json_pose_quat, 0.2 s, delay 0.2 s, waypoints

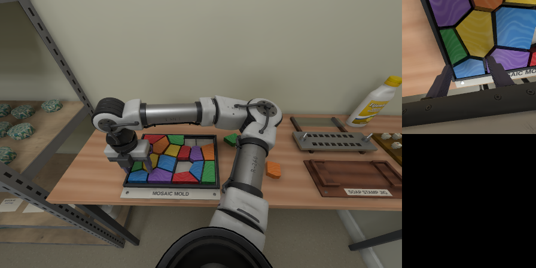R 491 271 51, 0 0 -100, 19 -98 0, 64. Base. Camera 250 15 502, 69 13 -71, 19 -98 0
{"arm": {"position": [0.491, 0.271, 0.051], "rotation": [0.001, 0.995, 0.097, 0.000], "gripper": 0.064}, "base": [0.000, 0.000, 0.000]}

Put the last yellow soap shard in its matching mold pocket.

{"arm": {"position": [0.556, 0.198, 0.072], "rotation": [-0.013, 0.994, -0.105, 0.003], "gripper": 0.082}}
